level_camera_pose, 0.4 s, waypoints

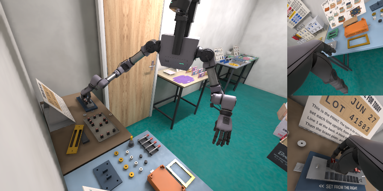R -467 720 1048, -1 100 -1, -92 -1 -38, 3, tips 14 34 124, 22 60 125, 5 45 63, -12 43 56, -28 41 51. L 484 596 587, 0 100 0, 38 0 92, 96, tips 15 12 123, 26 -105 124, 5 -106 125, -16 -106 122, -40 -102 103. Base. Camera 795, 4 51 86, 100 -8 0
R383680512499600499408499462003t500500500i500500500m500500500r500500500l500500500 L621649397500600500538500592096t500500500i500500500m500500500r500500500l500500500 B500500500

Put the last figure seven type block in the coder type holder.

R383682512499600499408498462000t502510497i499491497l500499501
